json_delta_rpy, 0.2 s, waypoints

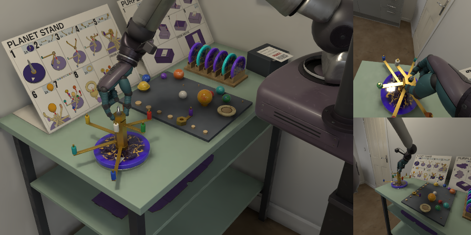R 484 290 136, -28 7 -96, 24 97 0, 13, tips 15 27 124, 15 66 125, 7 45 62, -10 43 56, -22 42 51. Base. Camera -308 833 764, 60 -57 -56, -69 -72 0

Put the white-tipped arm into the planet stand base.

{"arm": {"position": {"x": 0.6, "y": -0.2, "z": -6.1}, "rotation": {"roll": 0.0, "pitch": -0.1, "yaw": 0.0}, "grip": 0.00, "thumb": {"thumb_x": 4.0, "thumb_y": 33.6, "thumb_z": -13.9}, "index": {"index_x": 7.0, "index_y": -34.4, "index_z": -15.8}, "middle": {"middle_x": 0.0, "middle_y": -0.5, "middle_z": 0.3}, "ring": {"ring_x": 0.2, "ring_y": -0.5, "ring_z": 0.1}, "little": {"little_x": 0.6, "little_y": -0.8, "little_z": 0.3}}, "base": {"forward": 0.0, "left": -0.1, "turn_left": 0.0}}
